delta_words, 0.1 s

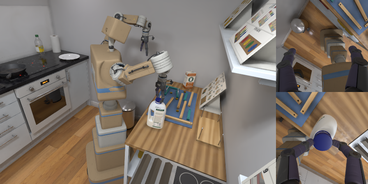R 192 591 949, 0 100 0, 28 0 -96, 41, tips 0 -27 145, 0 30 146. L 83 405 1451, 0 100 0, 34 0 -94, 126, tips 0 75 146, 0 -74 147. Base. Camera 837, 4 50 87, 100 -7 0

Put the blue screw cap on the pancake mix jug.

R right 1 down 2 cw 31 close 15t500533485i500451475 L right 0 B500500500
